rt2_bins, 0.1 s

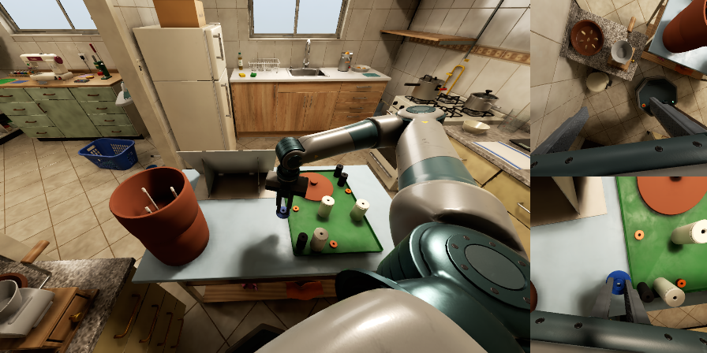R 430 -304 145, 0 0 -100, -72 -70 0, 22. L 367 483 500, 0 0 -100, 0 -100 0, 128. Base. Head -31 43. Camera 125 -42 689, 63 -37 -68, -51 -86 0

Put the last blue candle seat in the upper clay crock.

0 136 144 143 128 128 137 254 128 128 128 128 128 128 0 128 128 128 128 128
